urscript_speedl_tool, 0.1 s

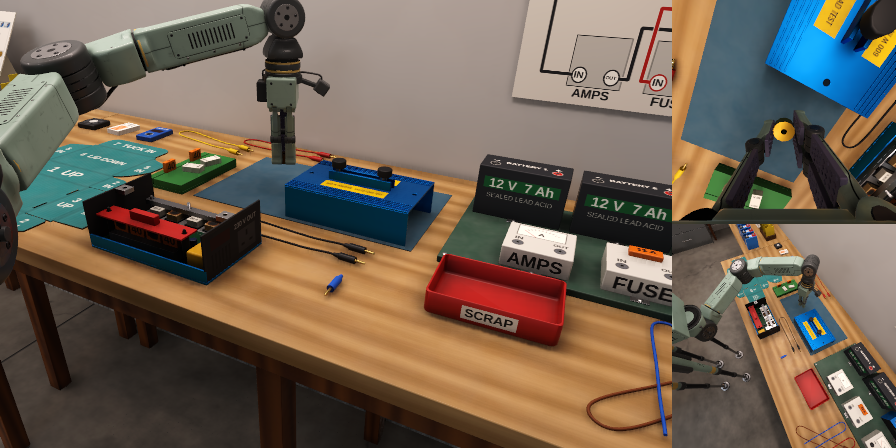R -91 322 934, 0 100 -1, 1 -1 -100, 23. Base. Camera 1209, 1 45 89, 100 -3 0

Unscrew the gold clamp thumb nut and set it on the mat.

speedl(in_tool([0.005, -0.008, 0.153, 0.00, 0.03, 1.24]), a=5)
rq_move(254)
set_base([0.000, 0.000, 0.00])
